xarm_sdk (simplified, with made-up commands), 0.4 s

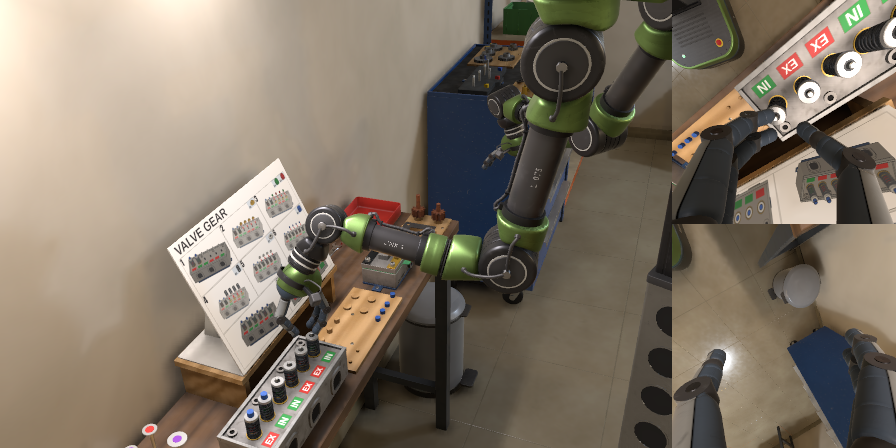R 561 -413 960, 27 -10 -96, 96 -1 27, 126, tips 0 -75 146, 12 74 147, -12 74 147. L 466 478 995, 0 0 -100, 38 93 0, 22, tips 0 23 145, 12 -18 148, -12 -14 147. Base. Camera -413 1164 1867, 64 -58 -50, -70 -71 -8
right.set_servo_cartesian([561.1, -412.5, 959.6, 164.3, 5.3, 88.0])
right.set_gripper_position(850)
right.move_thumb(0.0, -74.8, 145.6)
right.move_index(11.5, 73.6, 146.7)
right.move_middle(-11.5, 73.6, 146.7)
left.set_servo_cartesian([465.9, 478.5, 995.4, -179.8, -0.2, 157.8])
left.set_gripper_position(147)
left.move_thumb(0.0, 22.7, 145.2)
left.move_index(11.5, -18.5, 147.8)
left.move_middle(-11.5, -14.1, 146.7)
base.move(0.0, 0.0, 0.0)

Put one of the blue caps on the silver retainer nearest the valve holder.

right.set_servo_cartesian([559.0, -414.0, 959.4, 164.3, 5.2, 88.1])
left.set_servo_cartesian([462.3, 468.1, 1002.3, -180.0, -0.2, 157.9])
left.set_gripper_position(178)
left.move_thumb(0.0, 22.7, 145.1)
left.move_index(11.5, -20.7, 147.0)
left.move_middle(-11.5, -20.4, 146.4)
base.move(-0.3, -0.4, 0.0)
